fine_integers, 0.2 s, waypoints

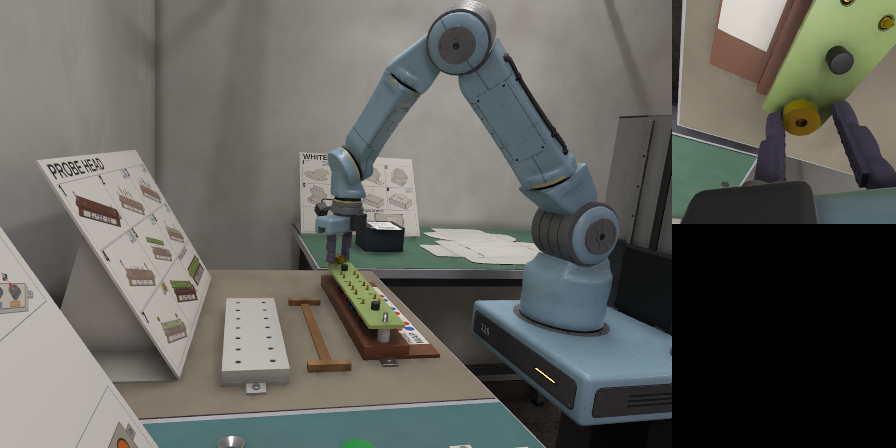R 442 -211 71, 0 1 -100, 79 62 0, 37. Base. Camera 680 713 306, -22 -96 -17, -97 22 7
44214,-21108,7084,-13767,-28217,-97,3708,0,0,0

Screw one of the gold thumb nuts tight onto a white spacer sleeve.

44170,-21304,7084,-12137,-28948,-62,3721,3,44,1
